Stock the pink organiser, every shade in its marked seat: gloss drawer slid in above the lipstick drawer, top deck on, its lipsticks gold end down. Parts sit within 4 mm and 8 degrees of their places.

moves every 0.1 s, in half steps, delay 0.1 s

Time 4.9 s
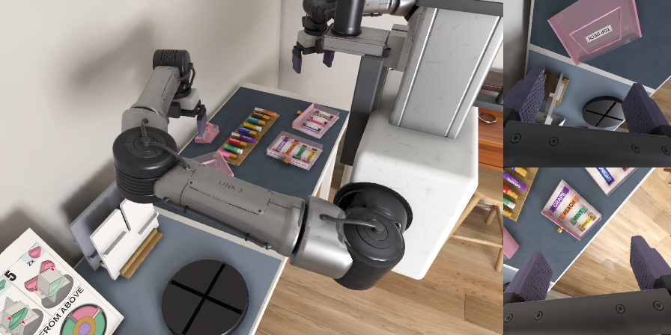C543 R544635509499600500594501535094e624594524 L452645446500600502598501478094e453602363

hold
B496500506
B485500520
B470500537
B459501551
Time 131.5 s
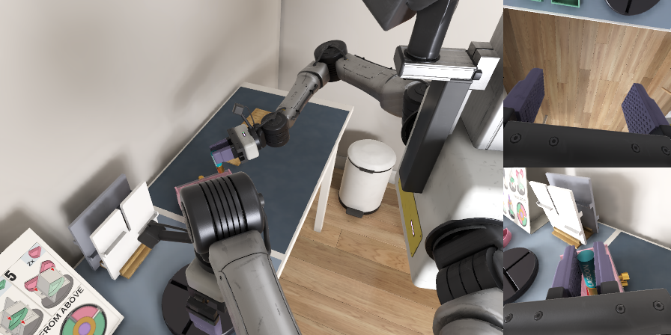C543 R470659434408517466465501594018e559635515 L489620314498600500547500588094e526596244

R494508462493488519500
R499508478494492513500
R499506492497496507500
R500502500
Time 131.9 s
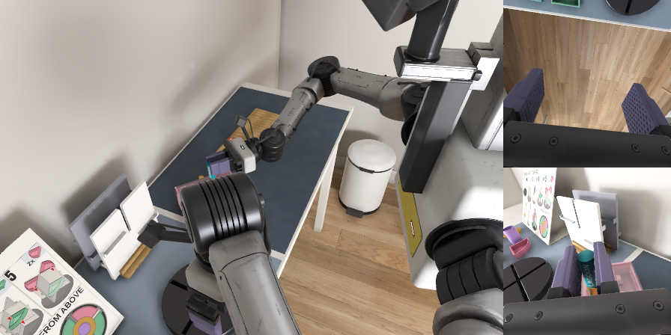C543 R469661425410501457457501590018e556645511 L489620314498600500547500588094e526596244

hold
hold
R493500497
R487500494
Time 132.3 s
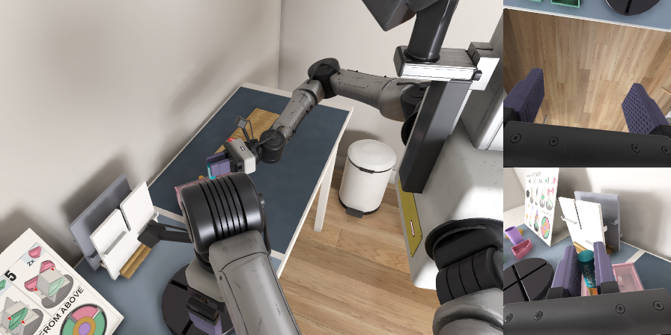C543 R468661425410500456456501590018e556646511 L489620314498600500547500588094e526596244

R480500489
R476502488
R478504491
R487508494
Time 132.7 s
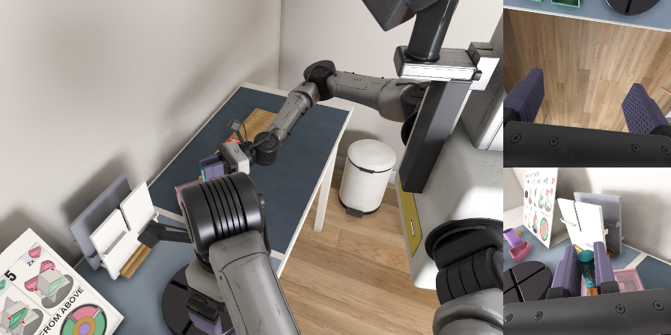C543 R464661422410500456456501590018e553646508 L489620314498600500547500588094e526596244

R493510497
R498514498
R500520500
R502524500
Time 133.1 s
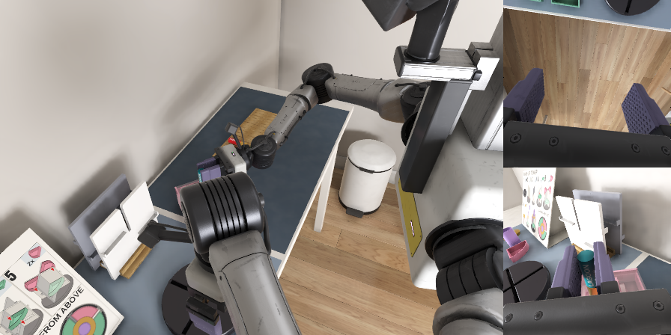C543 R463664422410500456456501590018e552648507 L489620314498600500547500588094e526596244

R502526500
R500524500
R498518500
R500510500
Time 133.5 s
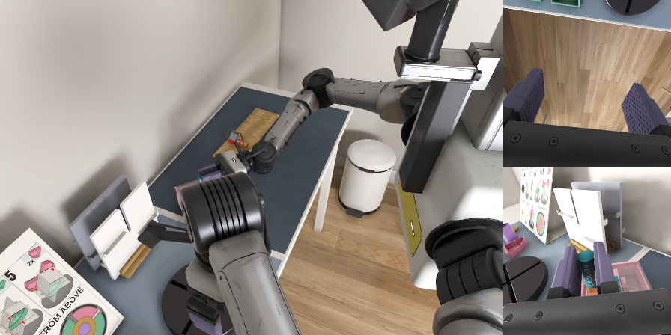C543 R463669422410500456456501590018e552652506 L489620314498600500547500588094e526596244

R500504502
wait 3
R500500500500500500510
R500500500500500500508
hold
hold
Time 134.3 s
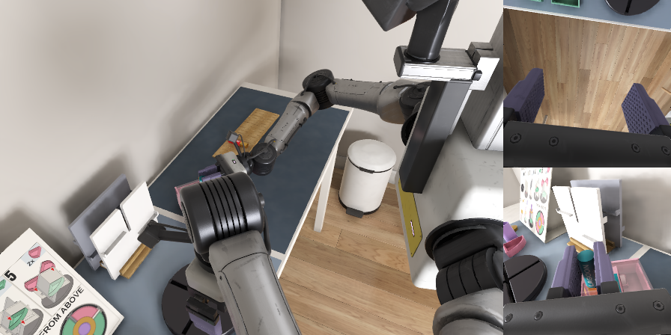C543 R463670422410500456456501590018e553653506 L489620314498600500547500588094e526596244

hold
hold
R504500501
R511498504
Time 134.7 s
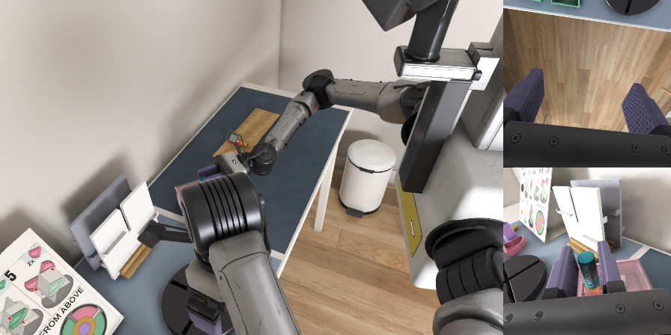C543 R463670422410500456456501590026e553653506 L489620314498600500547500588094e526596244

R522494511
R531490516
R531484519502502498500
R524474525503504493500
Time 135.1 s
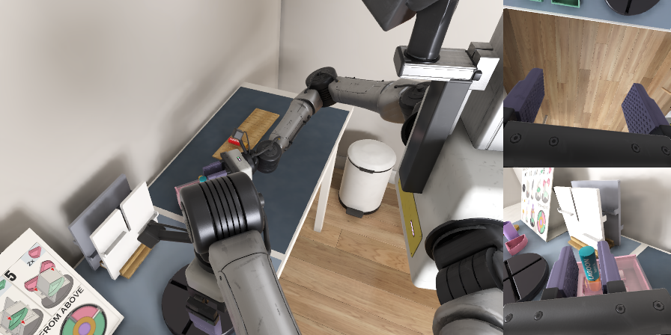C543 R467669424410500456456501590026e556652509 L489620314498600501547500588094e526596244

R514472536506508487503
R508478549509512480500
R505490560510516474500
R504500566510518470500
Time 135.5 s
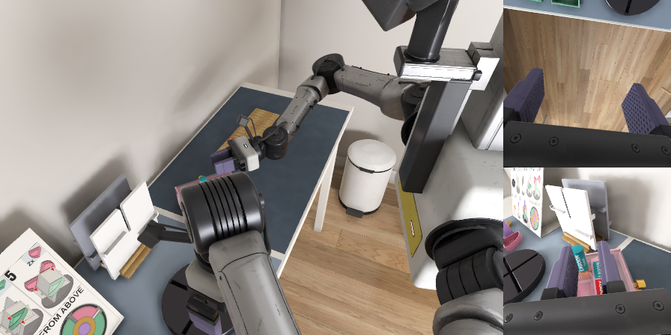C543 R471664432408511462462500592026e561642514 L489620314498600501547500588094e526596244

R504506568509520468503e519438517
R504506568509520468500e516438514
R505506570509520468500e520448513
R507506570507520467500e520456511
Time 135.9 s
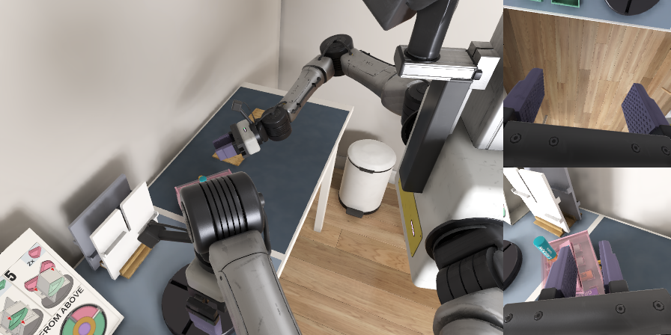C543 R472664447409534477476501597029e565628518 L489620314498600501547500588094e526596244

R506508568505520467500
R506508568503520467500
R506510566503520465500
R508514564501520465500
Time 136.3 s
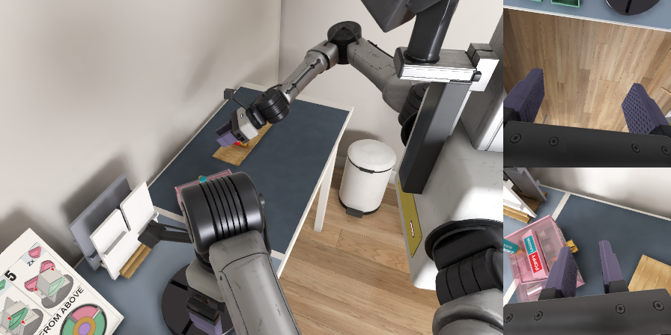C543 R473666462418556492491500600029e569620520 L489620314498600500547500588094e526596244

R509516561501520467500
R509520561499520466500
R509524557497520466500
R508530553497520466500
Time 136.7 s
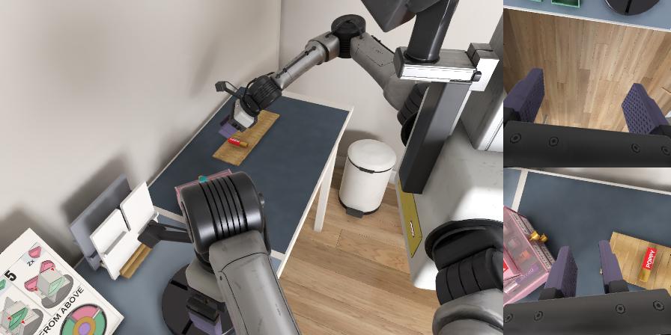C543 R475669476435575503506501600029e571616520 L489620314498600501547500588094e526596244

R510534551497520466500
R510536549495520468500e481494493
R509542547493520469500e481494493
R509546543493520469500
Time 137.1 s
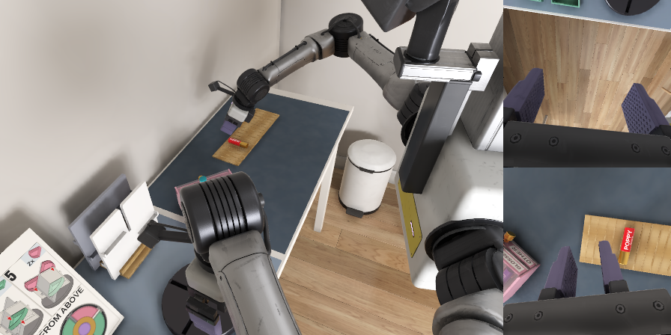C543 R477676487456590509521501598029e568614519 L489620314498600500547500588094e526596244

R508548541491520469500
R510550541489520469500
R510550539489518469500
R507548535490518471500
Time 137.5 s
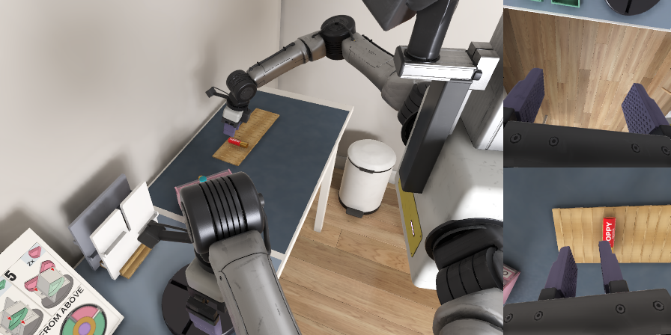C543 R479687497480598507536501593029e562616517 L489620314498600500547500588094e526596244

R507538529490516477500
R505526521492510485500
R504516514495506491500
hold
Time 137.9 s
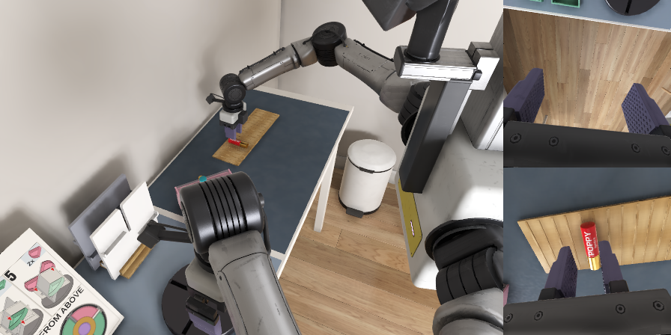C543 R481695503498600500546500589029e557620514 L489620314498600500547500588094e526596244

R498500500
hold
hold
R500510500
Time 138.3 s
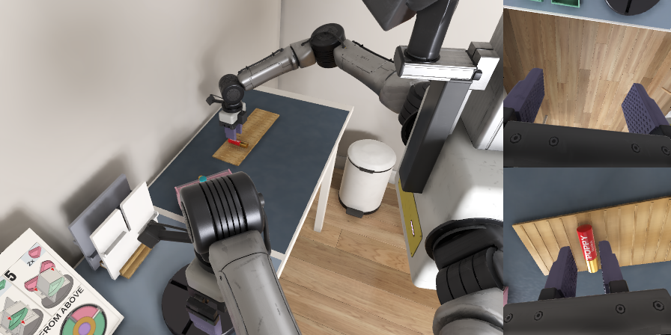C543 R481696504500600500547500588029e556620514 L489620314498600500547500588094e526596244

R500520500
R500532500
R500538500e487512494
R500530500
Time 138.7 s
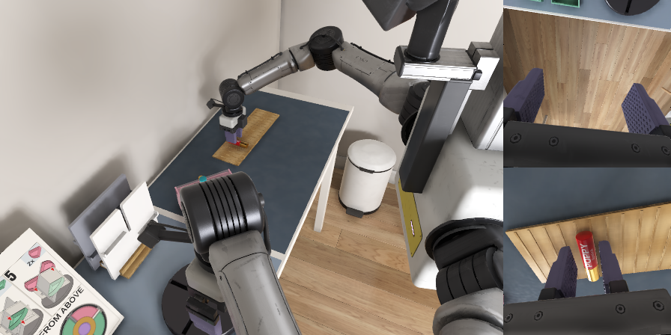C543 R481702504500600500547500588029e555622514 L489620314498600500547500588094e526596244

R500518500
R500508500
hold
R500500500
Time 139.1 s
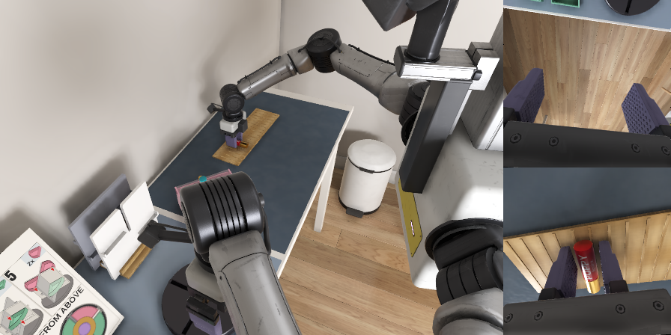C543 R481705504500600500547500588029e554624513 L489620314498600500547500588094e526596244

R500500500500500500484
hold
R500502500
hold
R500500500
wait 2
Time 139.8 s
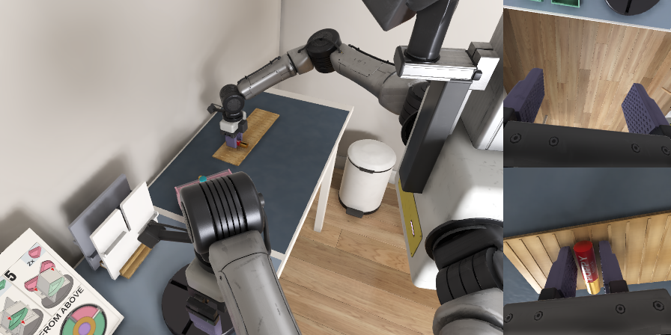C543 R481705504500600500547500588029e554624513 L489620314498600500547500588094e526596244

hold
hold
hold
R500500500500500500494
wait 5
R500490500
R500478498502500502500
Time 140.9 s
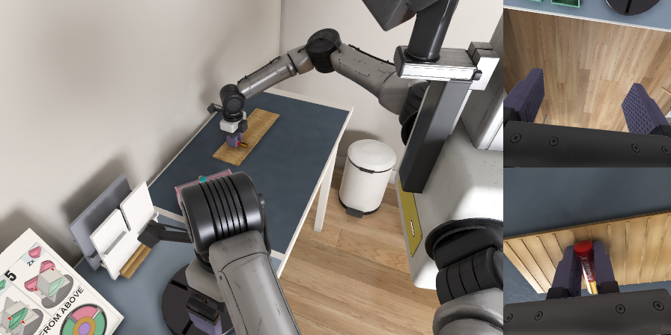C543 R481705504500600500547500588018e554624513 L489620314498600500547500588094e526596244

R499462492503496506500
R499450482505492509500
R498448472509488517500
R496452462510486523500
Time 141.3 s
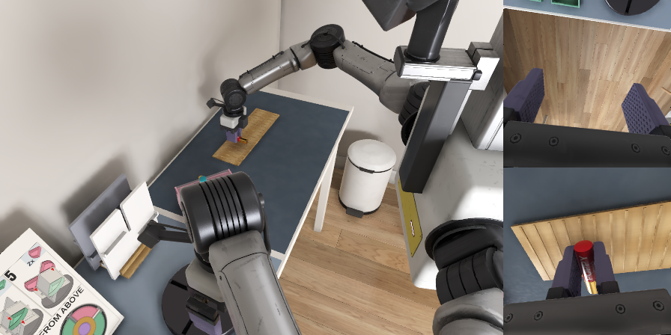C543 R480698502496600502544500590018e557620514 L489620314498600501547500588094e526596244

R495460454510482527500e524480511
R494466450510480529500e522482509
R494470450511480531500e522490509
R496472450509480531500e522496509
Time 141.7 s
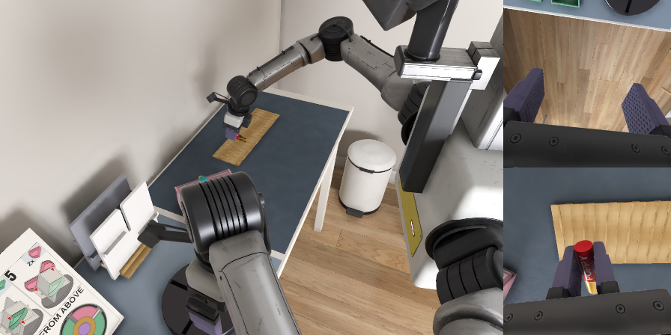C543 R479688493475597508532500595018e562616517 L489620314498600501547500588094e526596244

R496470450507482531500
R494470450507482531500
R494468448505480532500
R496468448503480534500
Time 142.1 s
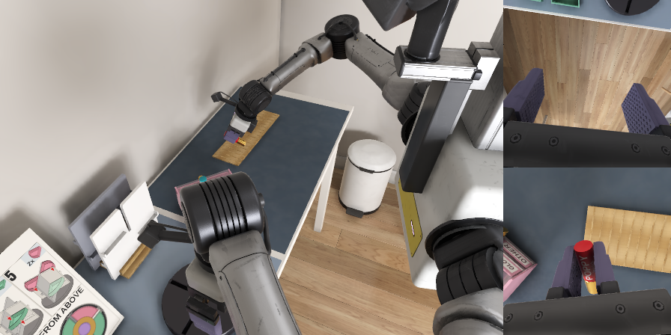C543 R478682481452587509518500598018e566616519 L489620314498600501547500588094e526596244

R496470448503480534500
R496470446503480532500
R496470446501480532500
R498472446499480533500
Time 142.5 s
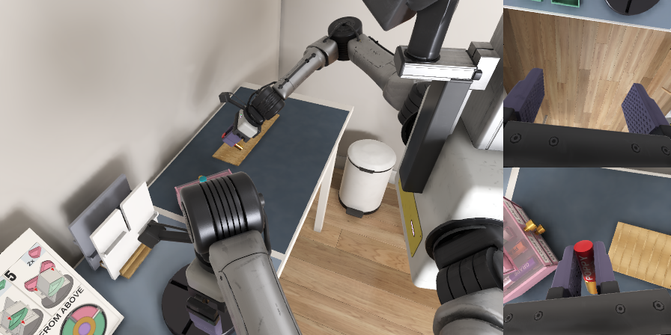C543 R478675470431572502503500600018e569618520 L489620314498600500547500588094e526596244

R498474446497480533500
R498478446497480533500
R497480444495480533500
R497482442495480533500
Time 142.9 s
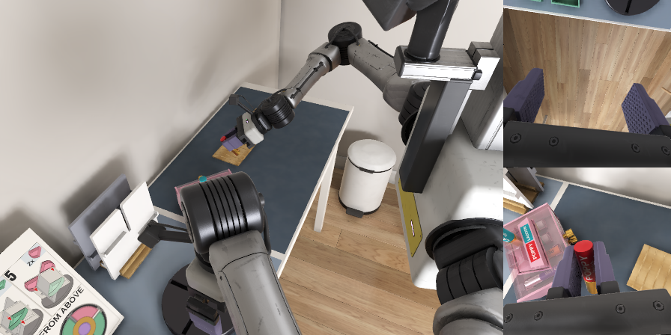C543 R477669458416553490488500599018e570622520 L489620314498600500547500588094e526596244

R499484441493480531500
R501486441493480531500
R501490441491480532500e484540488
R501494441489482532500e482544487
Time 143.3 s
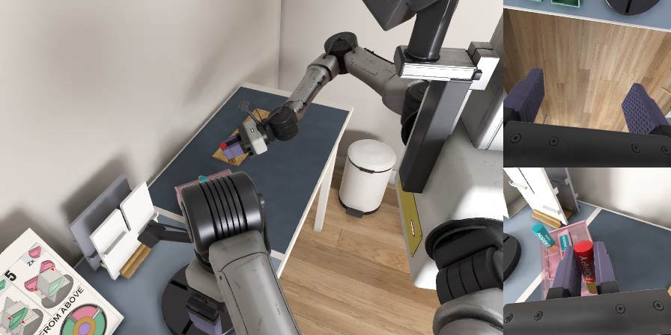C543 R477666445408531474473500596018e568630519 L489620314498600500547500588094e526596244

R499494443490482530500
R500496447490482528500
R502498461491486522500
R504500473494492515500
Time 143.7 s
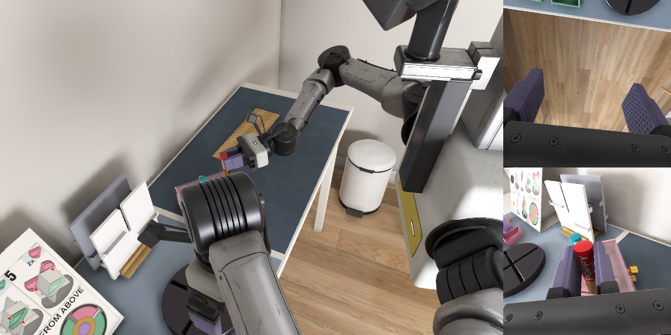C543 R477664432409508460460500592018e564640516 L489620314498600500547500588094e526596244

R502500488497496507500
hold
hold
hold
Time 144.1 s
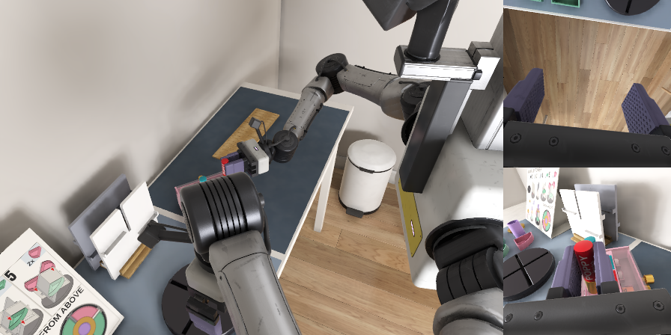C543 R478664429410500456456500590018e564644515 L489620314498600500547500588094e526596244

R491500497
R485500492
R476500489
R474504488
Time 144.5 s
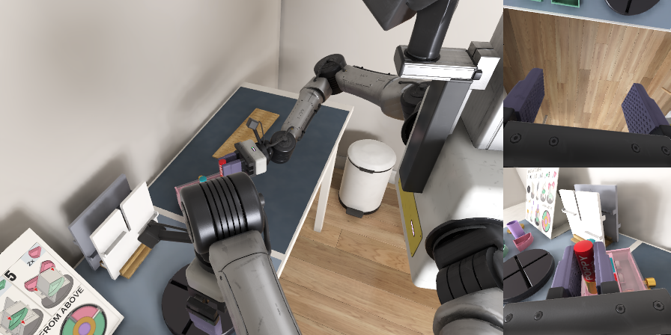C543 R475664428410500456456501590018e562644514 L489620314498600500547500588094e526596244

R480508491
R489512496
R498518498
R500524500
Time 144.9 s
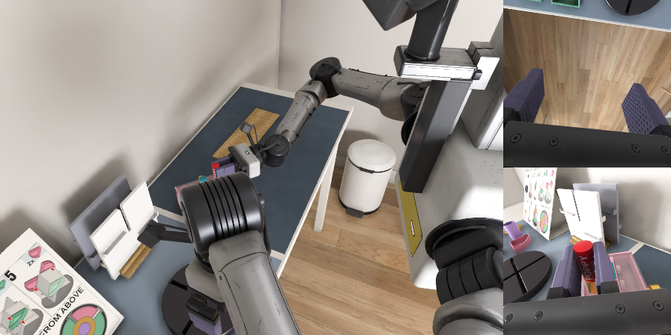C543 R472666426410500456456500590018e558646512 L489620314498600500547500588094e526596244

R500528500
R500528500
R500522500
R500514500
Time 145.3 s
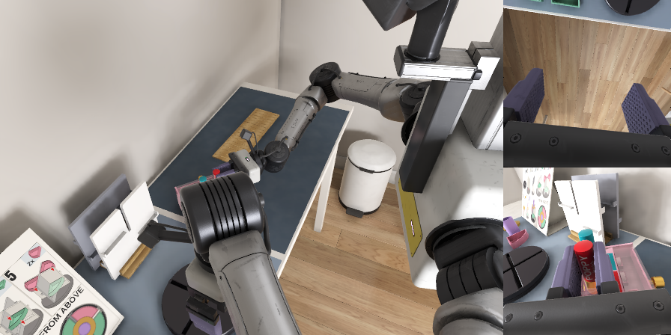C543 R472672426410501456456500590018e559649511 L489620314498600500547500588094e526596244

hold
R500502500
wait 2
R500500500502500500510
R500500500502500500508
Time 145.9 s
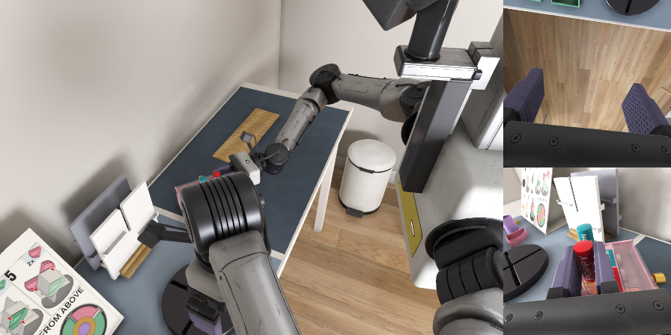C543 R472674426410500456456500590018e559651510 L489620314498600500547500588094e526596244

R500498500500500500500
hold
hold
hold
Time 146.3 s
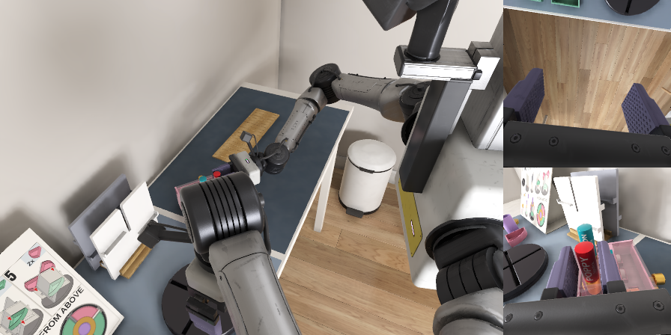C543 R472674426410501456456500590026e559650510 L489620314498600500547500588094e526596244

R500500502
R507500505
R515498508
R526492512
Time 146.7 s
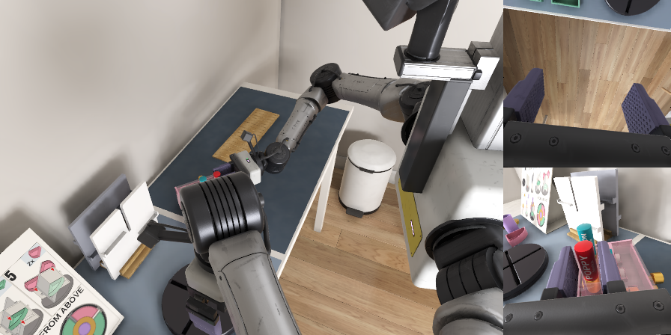C543 R473673427410501456456500590026e559650511 L489620314498600500547500588094e526596244

R533484515
R528470514
R520452509500500500540
R509432505500500500540e506456515
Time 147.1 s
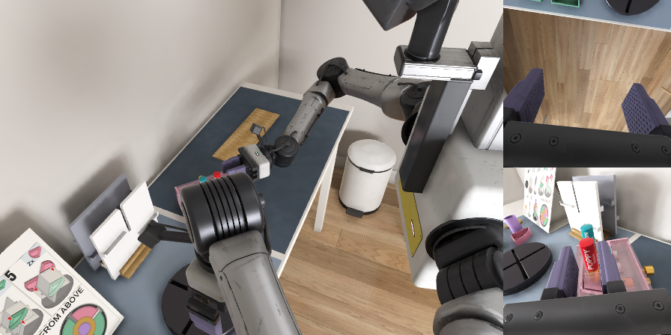C543 R479668430410501456456500590026e565647514 L489620314498600501547500588094e526596244

R502426502500500500540e500452512
R500438500500500500540e500460510
R500458498500500500540
R500478500500500500540
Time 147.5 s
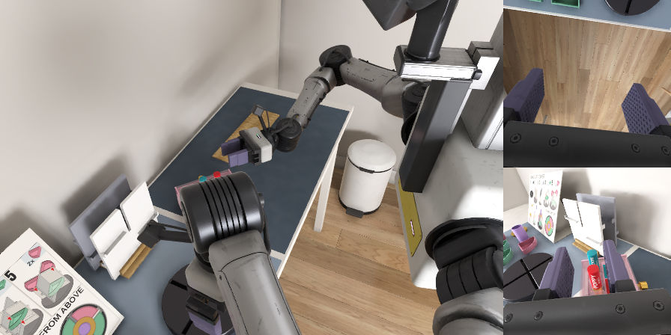C543 R479654430410501456456500590042e565638517 L489620314498600501547500588094e526596244

R500492500500500502533
hold
hold
hold
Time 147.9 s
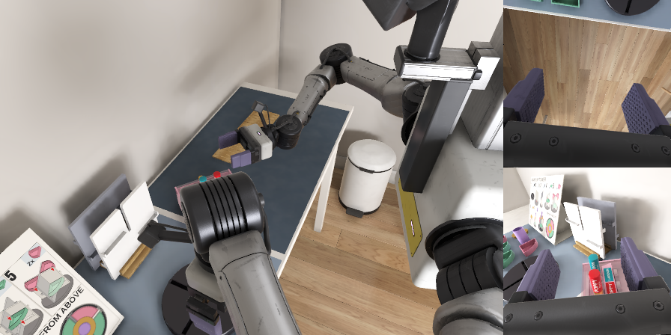C543 R480652430410501456456500590078e565637517 L489620314498600500547500588094e526596244

hold
hold
hold
hold
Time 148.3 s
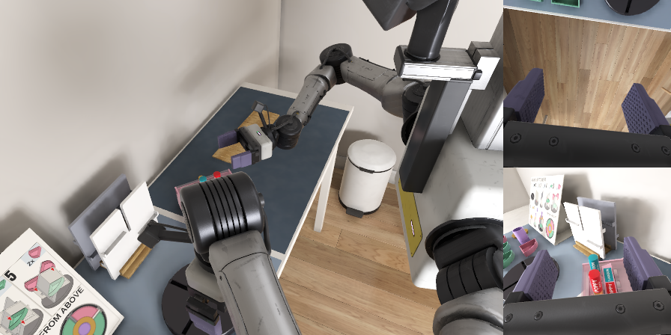C543 R479653430410500456456500590080e565637517 L489620314498600500547500588094e526596244

hold
hold
hold
hold
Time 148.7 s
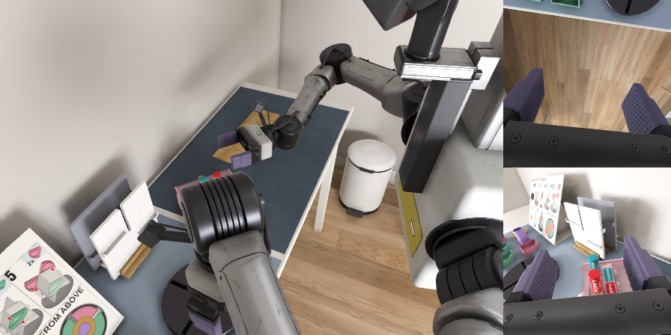C543 R479653430410500456456500590080e565637517 L489620314498600500547500588094e526596244

done
